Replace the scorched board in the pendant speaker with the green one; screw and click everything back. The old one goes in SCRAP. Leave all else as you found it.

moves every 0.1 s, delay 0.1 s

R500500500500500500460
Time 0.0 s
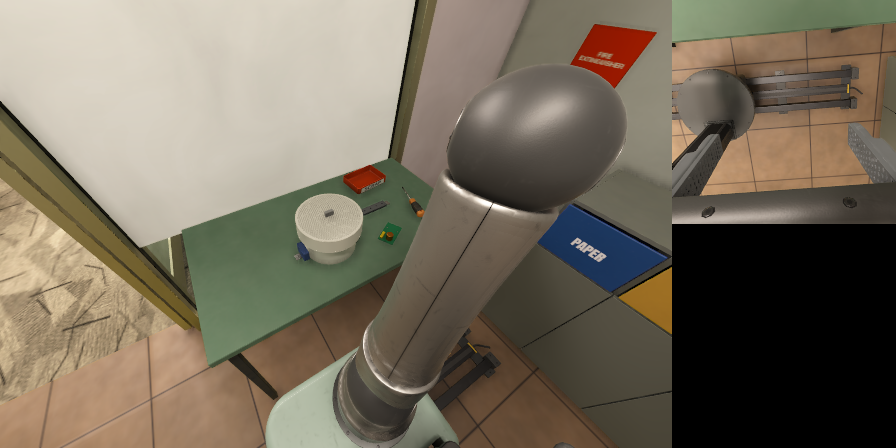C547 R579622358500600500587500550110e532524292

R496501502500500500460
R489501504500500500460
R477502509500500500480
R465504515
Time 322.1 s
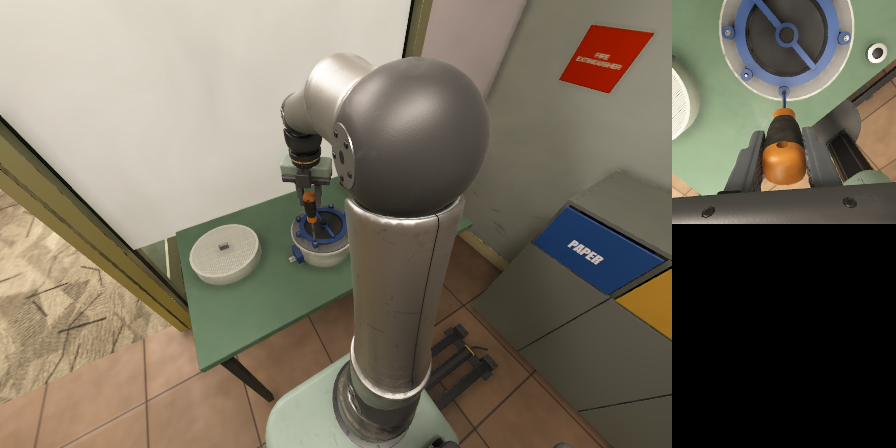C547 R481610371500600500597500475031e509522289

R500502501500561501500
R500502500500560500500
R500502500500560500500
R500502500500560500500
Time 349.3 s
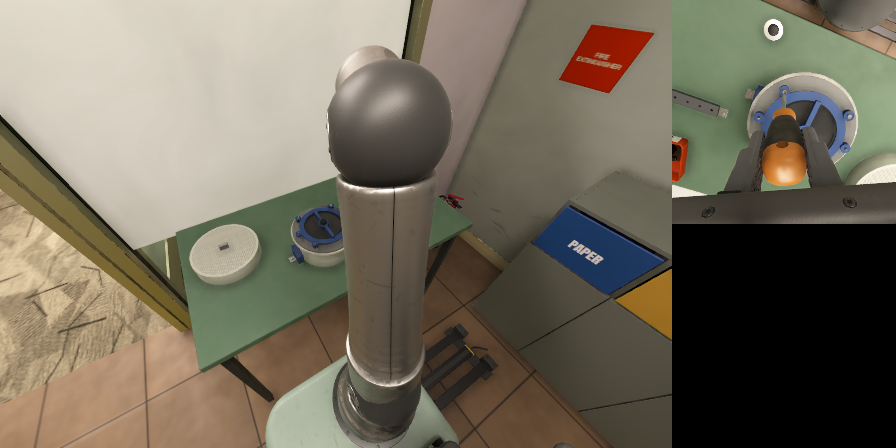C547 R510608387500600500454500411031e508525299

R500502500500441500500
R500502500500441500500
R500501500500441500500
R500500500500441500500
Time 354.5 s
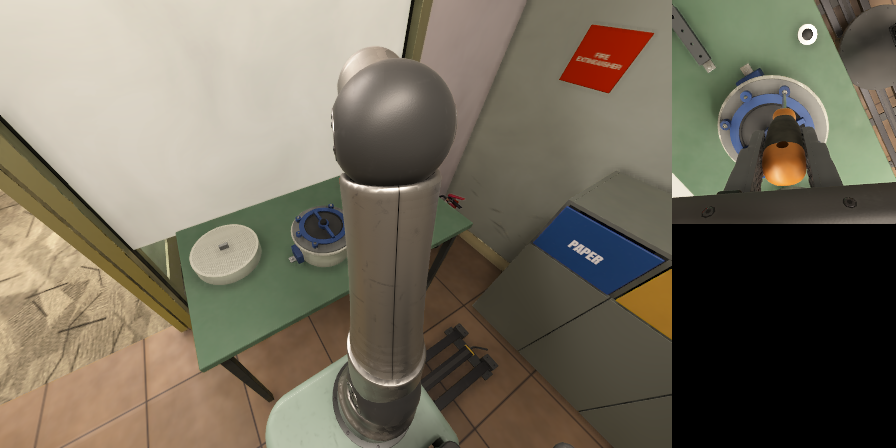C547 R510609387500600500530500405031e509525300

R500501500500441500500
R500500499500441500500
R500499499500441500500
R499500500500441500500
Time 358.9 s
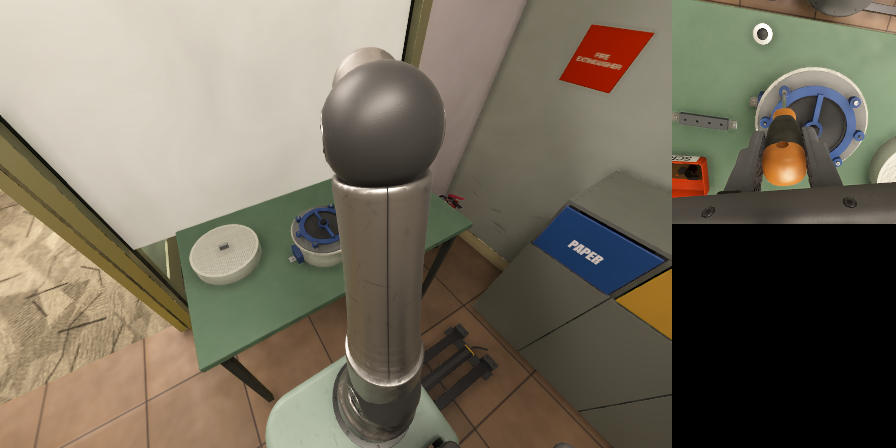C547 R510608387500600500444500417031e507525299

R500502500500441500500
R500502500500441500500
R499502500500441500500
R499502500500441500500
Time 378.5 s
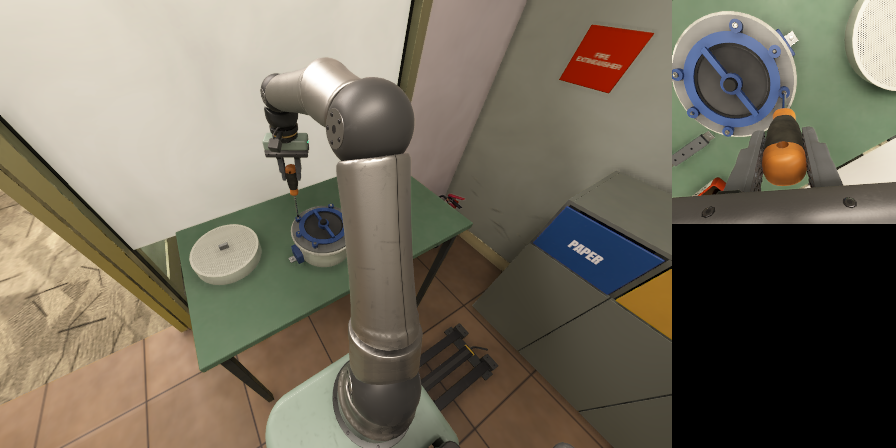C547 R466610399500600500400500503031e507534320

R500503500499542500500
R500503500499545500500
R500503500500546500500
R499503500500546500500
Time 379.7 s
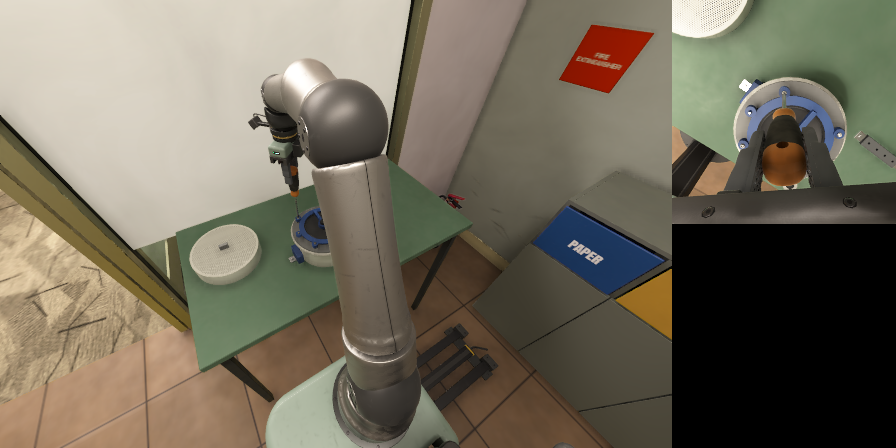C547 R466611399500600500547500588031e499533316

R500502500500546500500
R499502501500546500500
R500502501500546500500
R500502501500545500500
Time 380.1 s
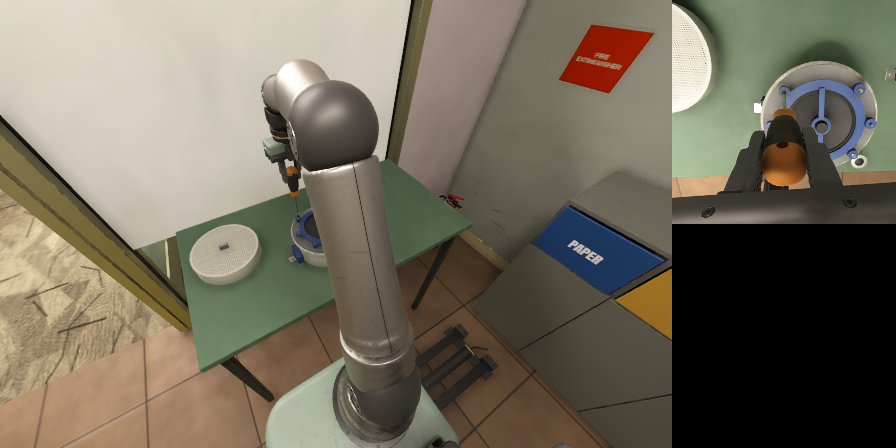C547 R466611399500600500589500546031e496533316

R500502501501546500500
R500502500501546500500
R500502501500539500500
R500502501500528500500
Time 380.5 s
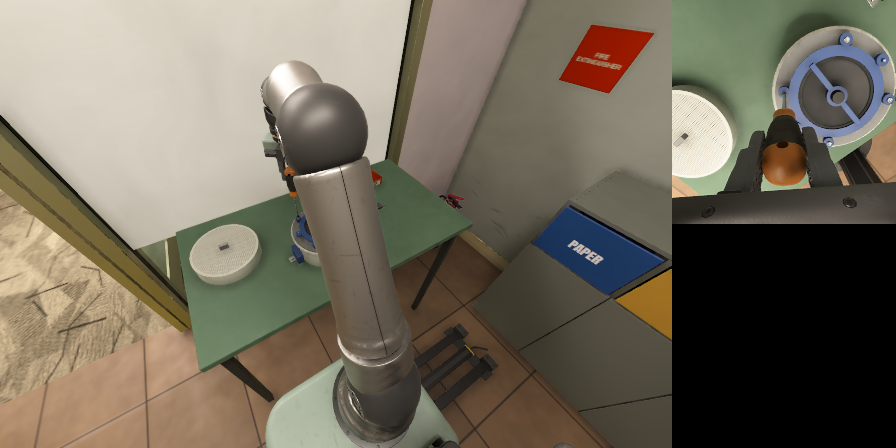C547 R466611399500600500598500480031e494533315

R500502501500520500500
R500502500501517500500
R500500500500494500500
hold
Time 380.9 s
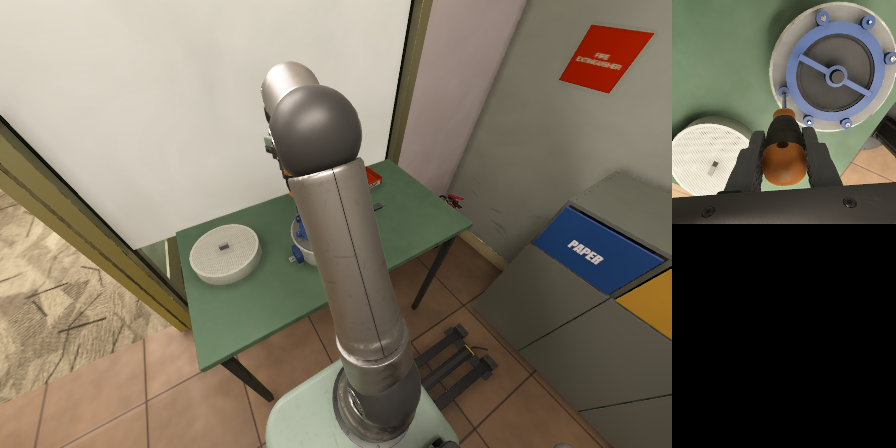C547 R466611399500600500587500451031e492534314

hold
hold
hold
R500491500
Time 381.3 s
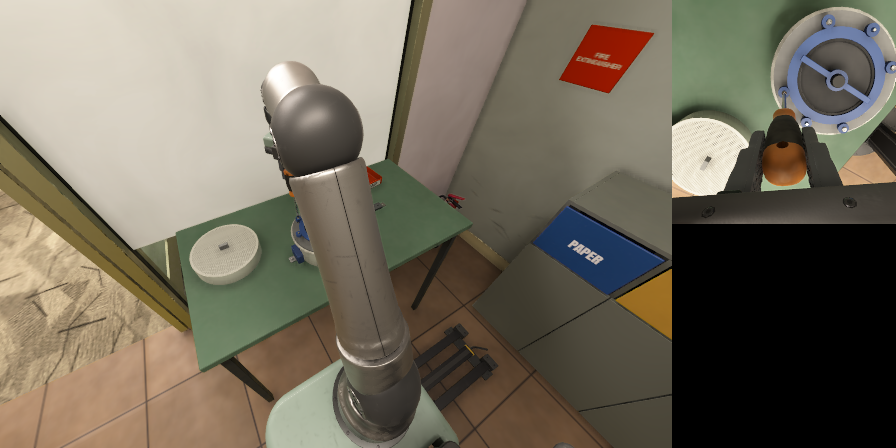C547 R466611399500600500592500460031e493533314

R500483499500496500500
R503485495500476500500
R505491491500454500500
R509494485500444500500
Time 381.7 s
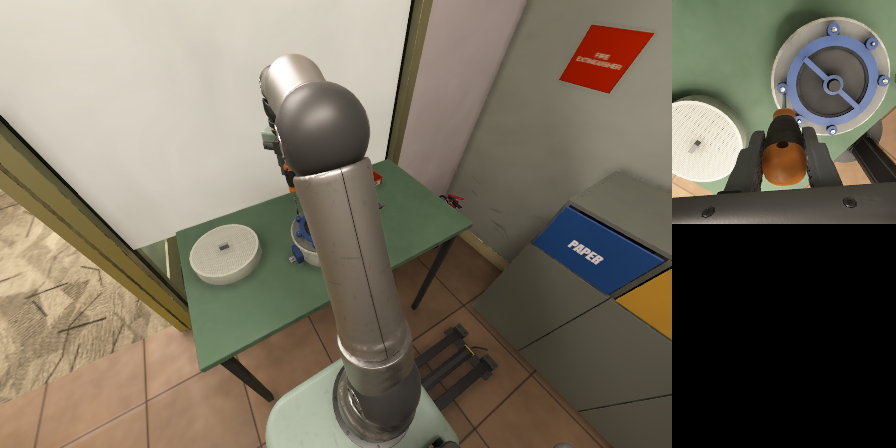C547 R467605397500600500600500495031e496532312

R512497478500442500500
R515498473500442500500
R517499471500442500500
R517500470500442500500
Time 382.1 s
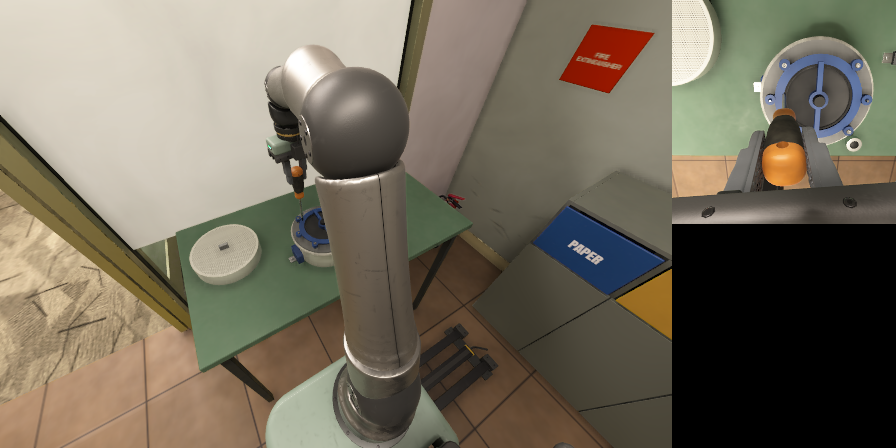C547 R473604386500600500568500574031e504526302

R517501470500442499500
R516502473500442499500
R514503476500442500500
R510504483500442500500
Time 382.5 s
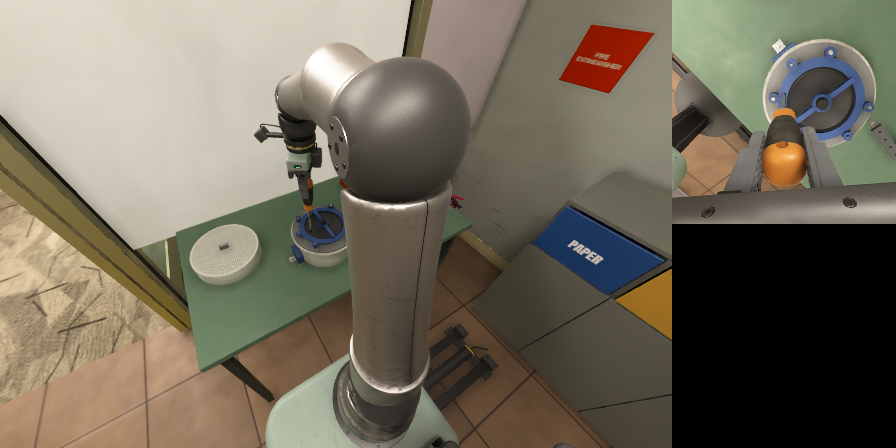C547 R480605374500600500486500599031e510523291

R506505489500442500500
R503508495499442499500
R501510499500442500500
R500508500500442500500
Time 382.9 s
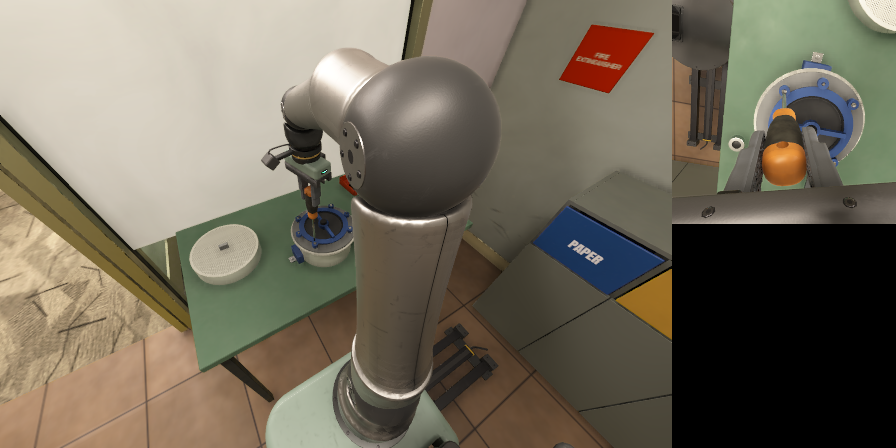C547 R482608371500600500421500561031e511522289

R501504500500446500500
R500501500500466500500
hold
hold
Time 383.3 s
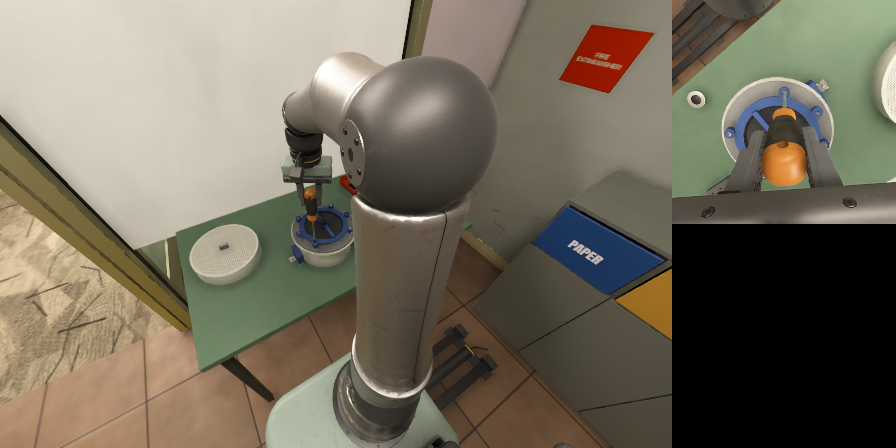C547 R482610371500600500400500503031e511522290

hold
R500502501501504500500
R500505501501510500500
R500504500500524500500
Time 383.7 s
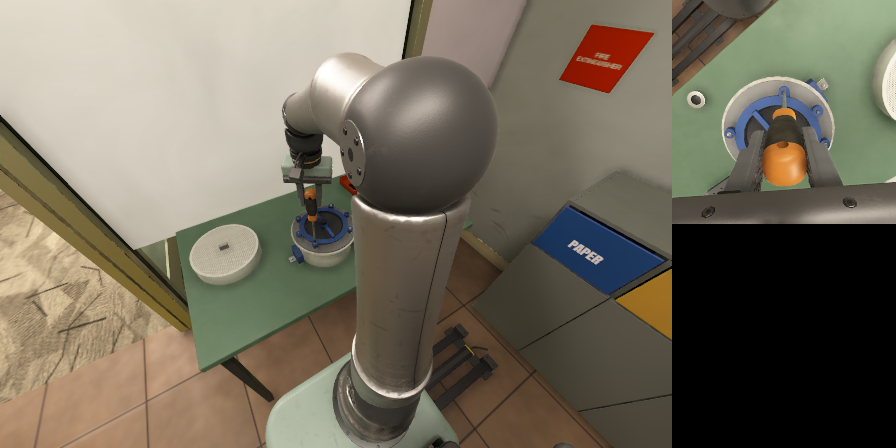C547 R482610371500600500401500510031e511522290

R500503500500538500500
R500503500500544500500
R500503500500545500500
R500503500500546500500
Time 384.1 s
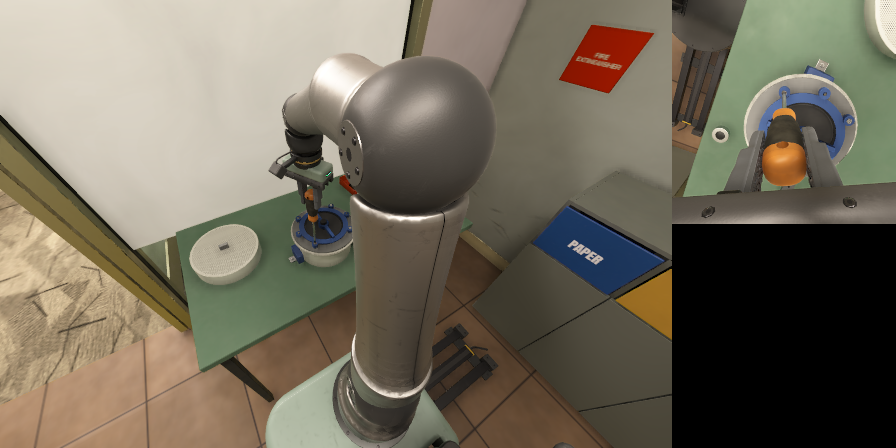C547 R482610371500600500419500559031e511522290

R500503500500546500500
R500503500500546500500
R500503500500546500500
R500503500500546500500
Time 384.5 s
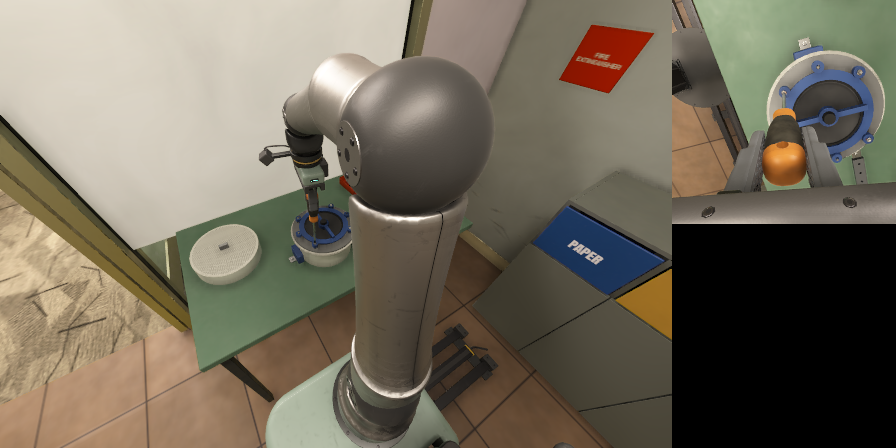C547 R482610371500600500484500599031e510522290

R499503500500546500500
R499503500500546500500
R500503500500546500500
R500503500500546500500
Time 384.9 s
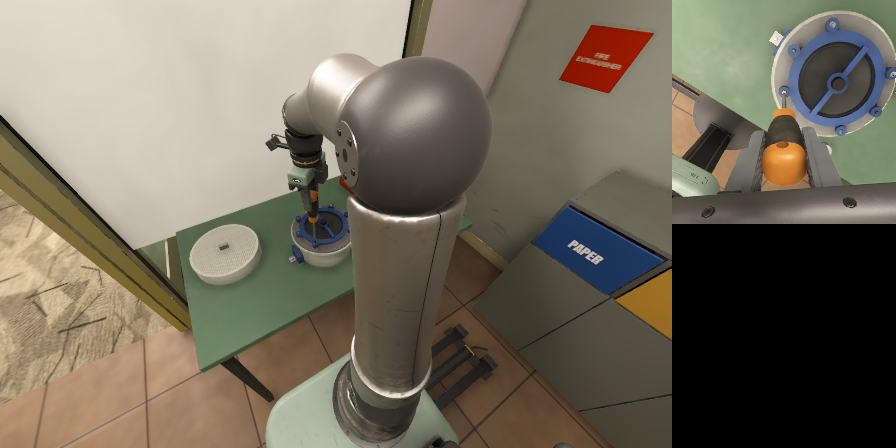C547 R482610371500600500543500590031e510522290

R499503500500546500500
R500503500500545500500
R500502500500545500500
R500502501500546500500
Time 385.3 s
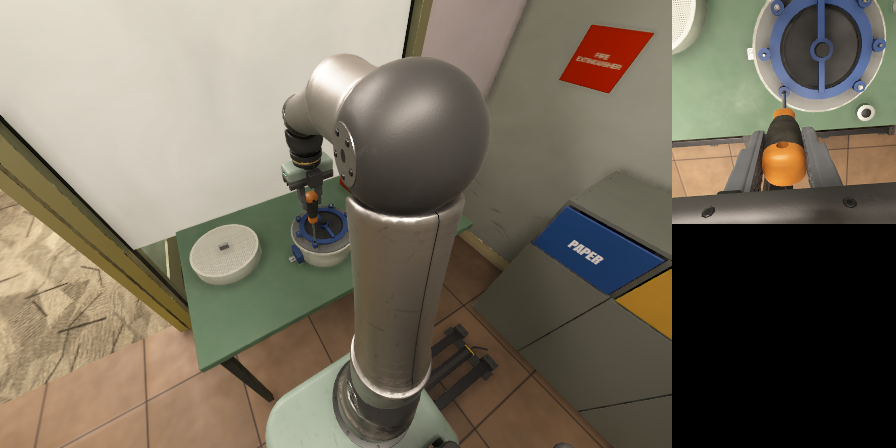C547 R482611371500600500590500543031e510522290

R500502501500546500500
R500502500500546500500
R500502500500545500500
R500502500500534500500
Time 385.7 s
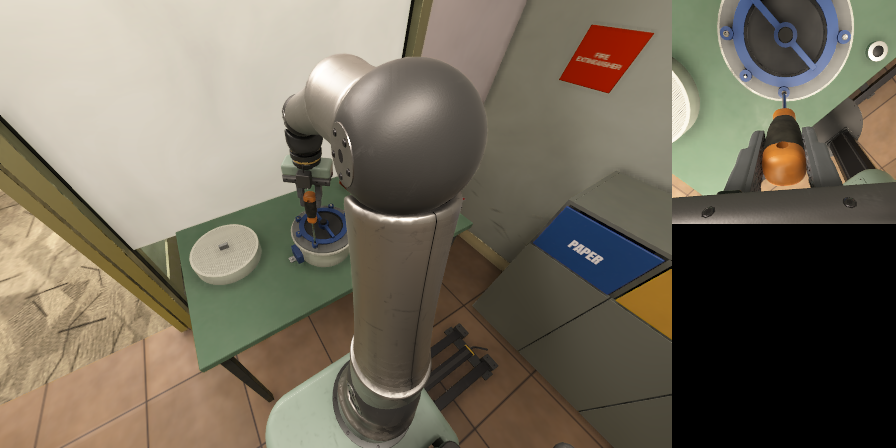C547 R482611371500600500595500469031e509522290

R500500500500498500500
hold
hold
hold
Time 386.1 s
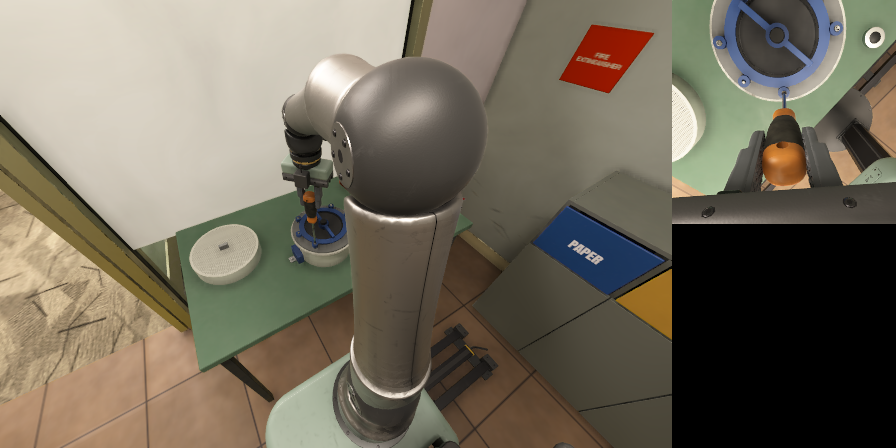C547 R482611371500600500596500471031e509522290

hold
R500491500
R500484500500497500500
R501485504500480500500
R503491510500463500500
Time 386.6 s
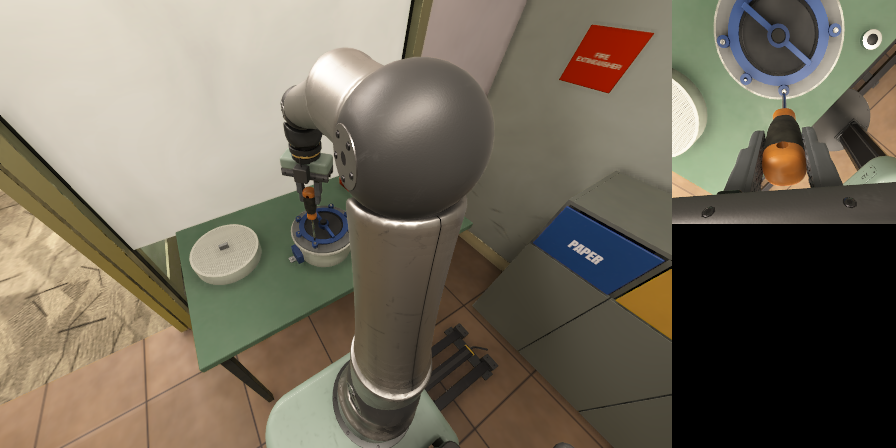C547 R482606371500600500599500484031e510522289

R505495519500455500500
R507497526501453500500
R509499533500453500500
R510499537500453500500
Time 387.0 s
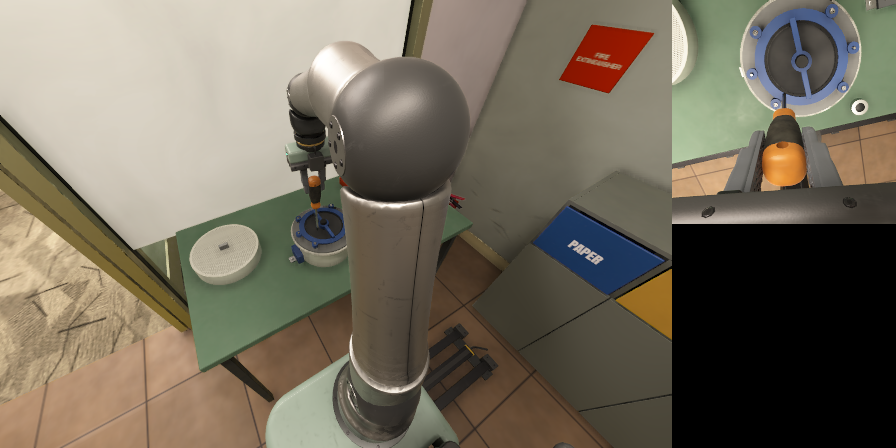C547 R485604382500600500586500551031e508524297

R511500540501453500500
R511500541501453500500
R511501541500453500500
R511502540500452500500
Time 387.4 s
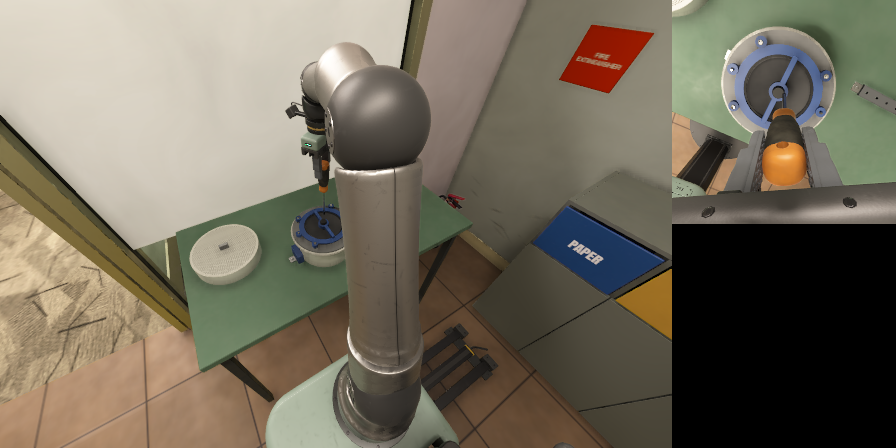C547 R489604398500600500540500592031e507528309

R510503534501453500500
R508503528501453500500
R505504521501453500500
R504505514501453500500
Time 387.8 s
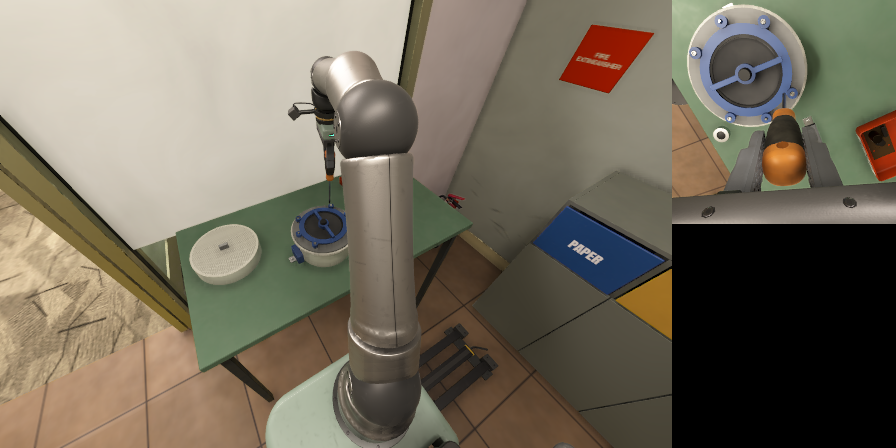C547 R493605412500600500470500595031e509535323

R502507506500453500500
R500509502500453500500
R500508500500453500500
R500504499501457500500
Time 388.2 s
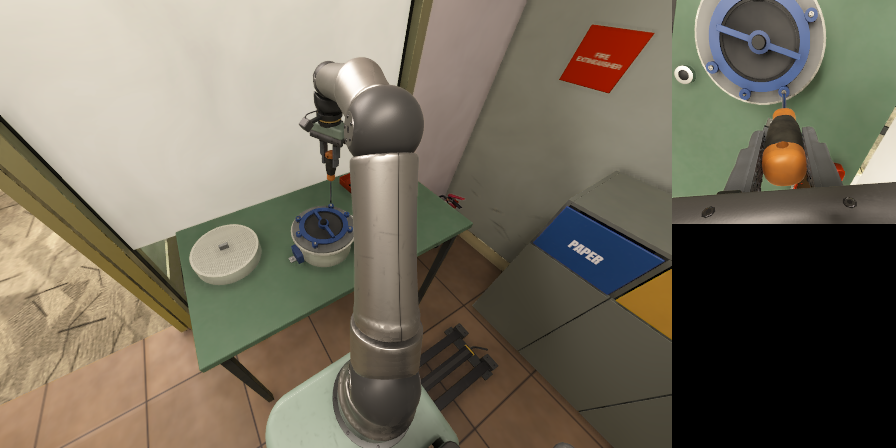C547 R494609415500600500414500552031e513538327

R500502500501473500500
R500500500500490500500
R500500500
hold
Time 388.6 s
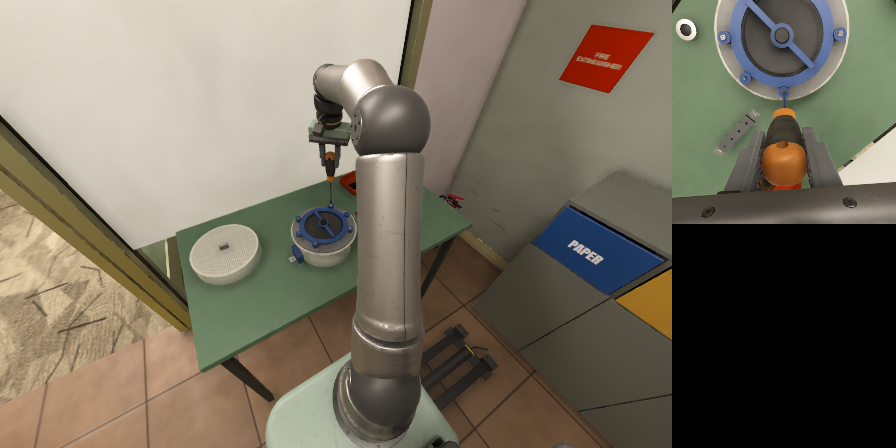C547 R494610415500600500402500521031e515538327

hold
hold
hold
R499500500
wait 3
R501503499500504500500
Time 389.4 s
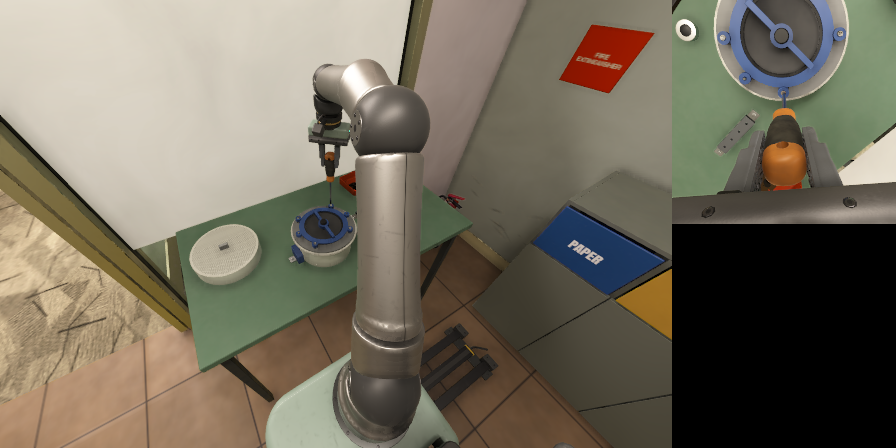C547 R494610415500600500402500521031e515538327

R501505499500510500500
R501504500500524500500
R500503500499538500500
R500503500499544500500
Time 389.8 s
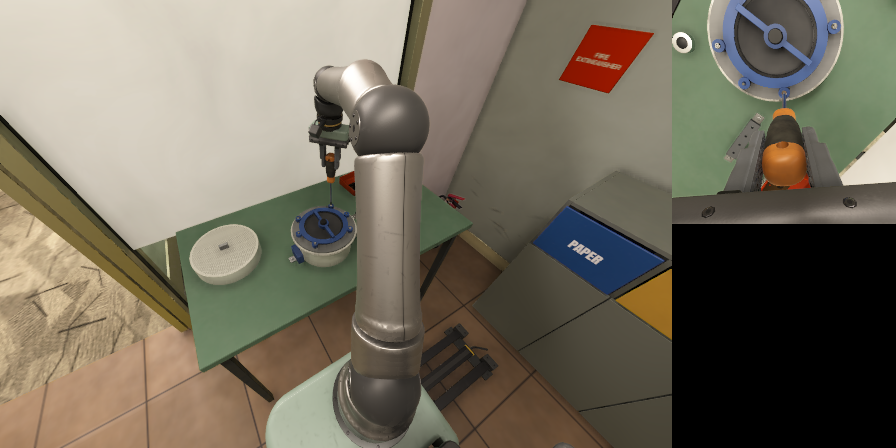C547 R494610415500600500408499539031e514538327

R499503500500545500500
R499503499500546500500
R499503500499546500500
R500503500499546500500
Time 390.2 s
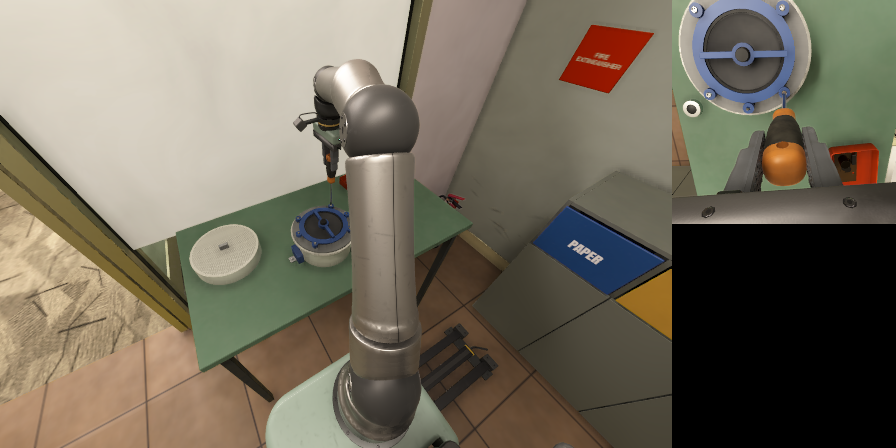C547 R494610414500600500461500592031e510537326

R500503500499545500500
R500503500500546500500
R499503500500546500500
R499503500500546500500
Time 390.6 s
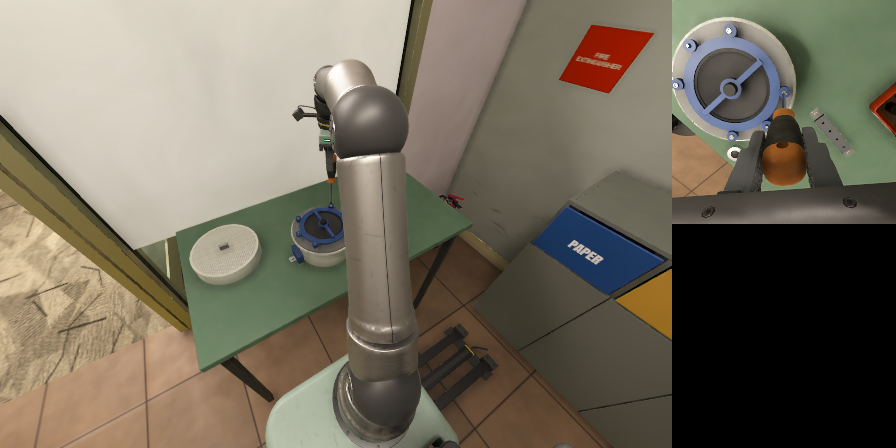C547 R494610414500600500519500598031e507537326

R500502500500545500500
R500502500500545500500
R500502501500546500500
R500502501500546500500
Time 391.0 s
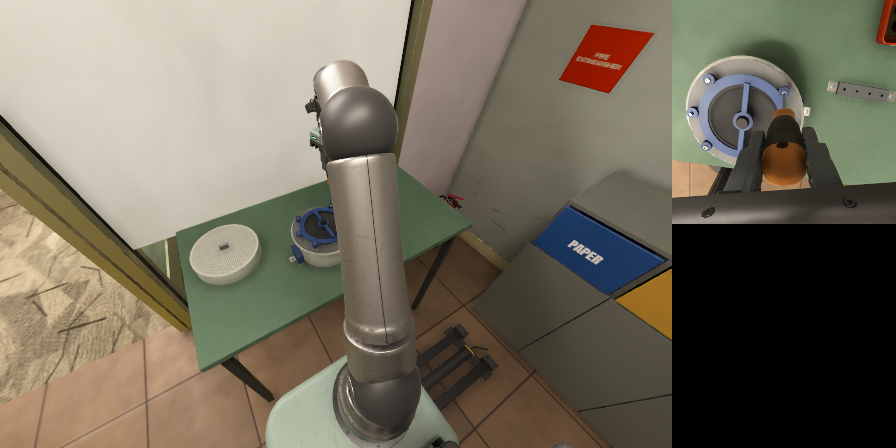C547 R494611414500600500582500557031e503538325

R500502501500546500500
R500502500500545500500
R500502500500545500500
R500502500500546500500
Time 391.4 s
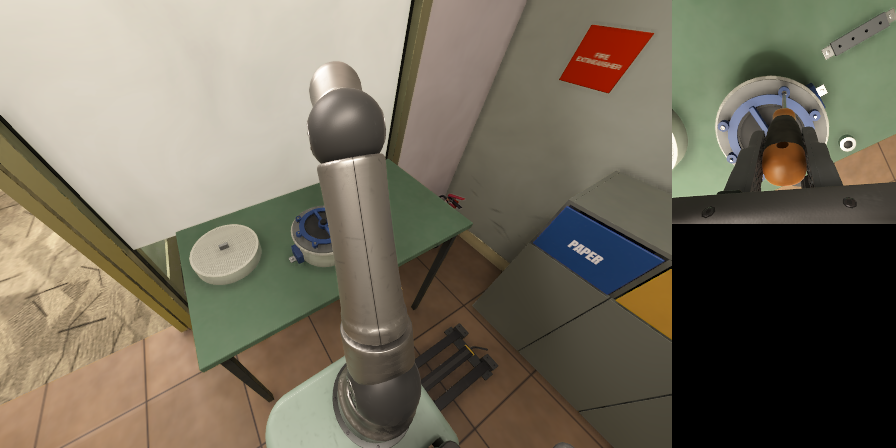C547 R494611414500600500600500500031e501538325

R500502501500545500500
R500502501500534500500
R500502500500523500500
R500500500500496500500
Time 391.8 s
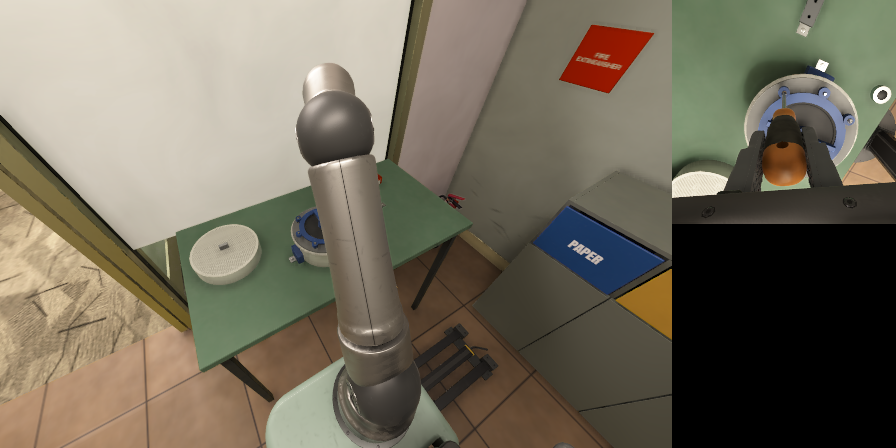C547 R494611415500600500581500441031e497539325

hold
hold
hold
hold
R500492500
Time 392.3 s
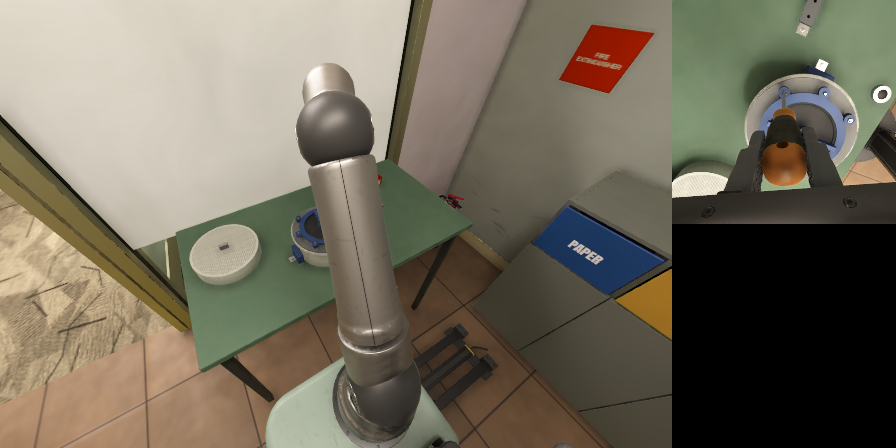C547 R494611415500600500585500447031e498539325

R502485501501498499500
R511484506504494498500
R521489511506491497500
R534501516507490497500
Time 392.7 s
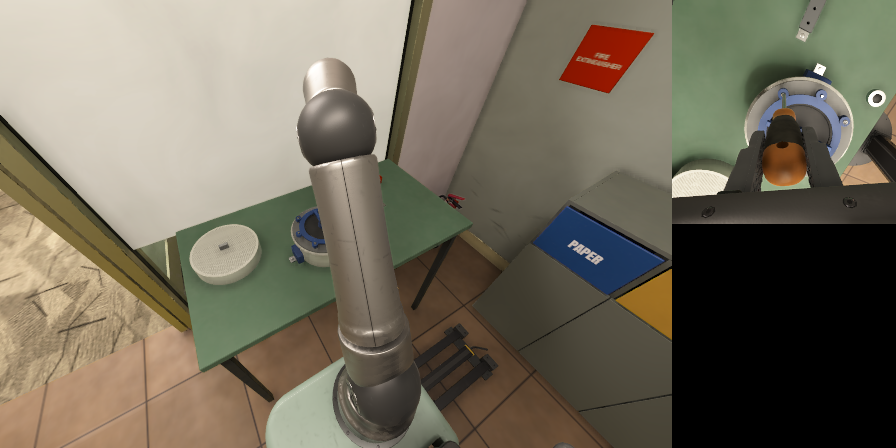C547 R496606416501600502587500450031e499538324

R543513521507489497500
R547518523507488497500
R547519524508488497500
R546518523508488497500
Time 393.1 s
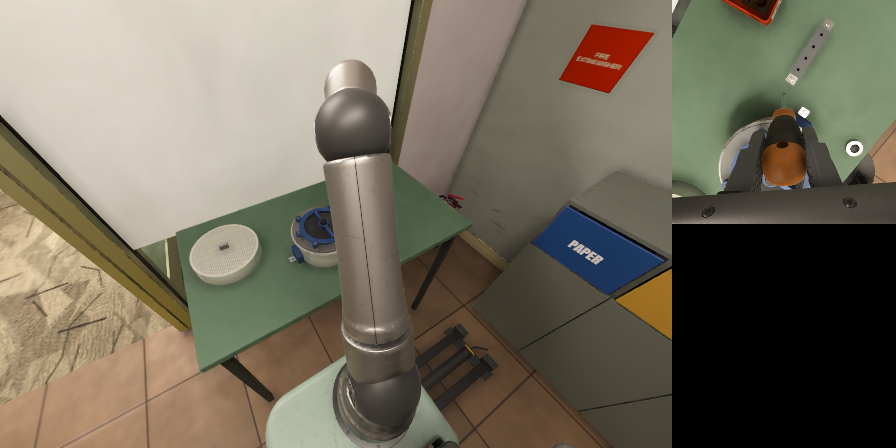C547 R513610424505599513594500465031e504538327

R547519523508488498500
R547519523508488498500
R547518523509489499500
R546518523509489499500
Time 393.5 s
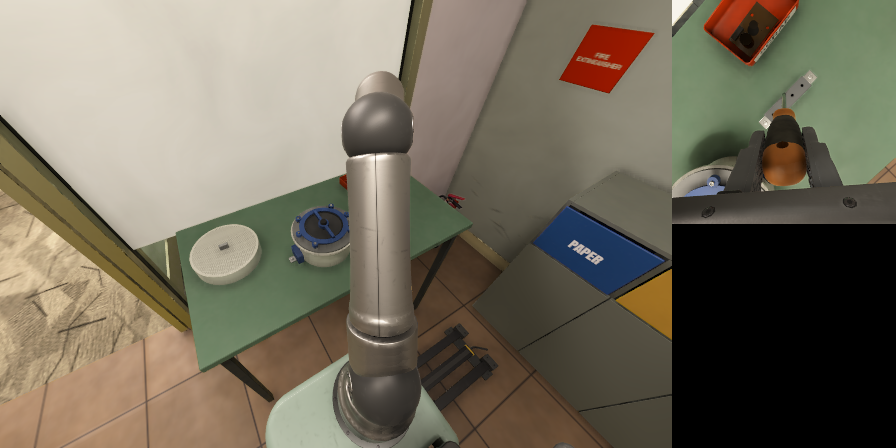C547 R534618434504597526599500483031e513542332

R546518523509488499500
R545518523508488500500
R545518523508488500500
R545518523509488500500
